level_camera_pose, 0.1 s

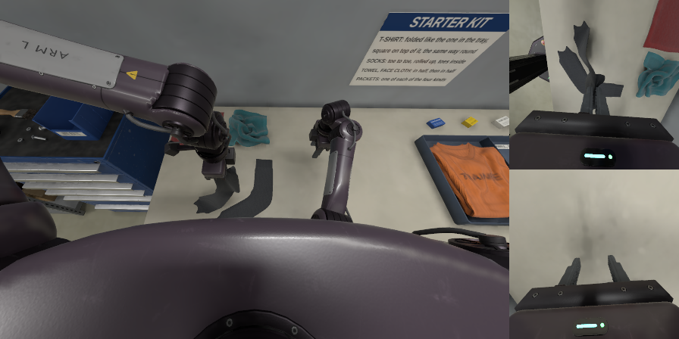R 253 604 400, 0 100 0, -5 0 -100, 52. L -93 449 225, 0 100 10, 2 -10 99, 4. Base. Head 0 63. Camera 737, 0 89 45, 100 0 0
R563651350500600500495500400052 L477612306500600510502490599004 B500500500 E500500

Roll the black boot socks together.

R564651350500600500495500400052 L488613306500600510503490599006
